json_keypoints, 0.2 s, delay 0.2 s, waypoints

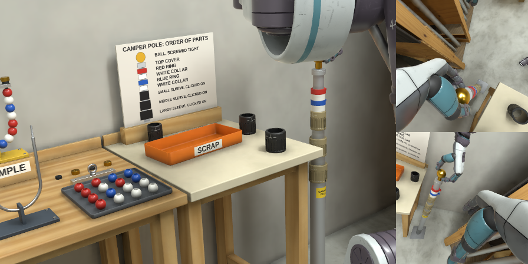R 539 -364 1166, 0 0 -100, 100 0 0, 119, tips 21 -14 152, 30 130 154, 6 130 155. L 791 -182 1109, 3 49 -87, 7 87 50, 42, tips 21 -26 153, 30 -88 154, 6 -90 154. Camera -815 522 1367, 95 -15 -29, -18 -98 -7
{"right": {"points": [539.2, -363.6, 1285.7, 469.3, -363.8, 1165.9, 608.3, -363.7, 1165.5], "thumb": [21.3, -13.6, 151.9], "index": [29.9, 129.6, 153.6], "middle": [5.7, 130.3, 154.5]}, "left": {"points": [786.5, -241.9, 1213.0, 792.9, -155.5, 1124.2, 788.3, -209.4, 1093.3], "thumb": [20.9, -26.3, 153.0], "index": [30.2, -88.4, 154.4], "middle": [6.0, -89.7, 153.9]}}

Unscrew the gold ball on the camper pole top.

{"right": {"points": [539.5, -363.3, 1285.9, 470.1, -363.5, 1165.9, 609.1, -363.3, 1166.0], "thumb": [21.2, -13.5, 151.9], "index": [30.0, 129.5, 153.6]}, "left": {"points": [839.0, -225.2, 1210.5, 780.7, -170.1, 1118.0, 810.7, -199.4, 1094.3], "thumb": [23.1, -50.0, 147.8], "index": [29.6, -74.2, 151.2], "middle": [6.4, -81.9, 152.0]}}
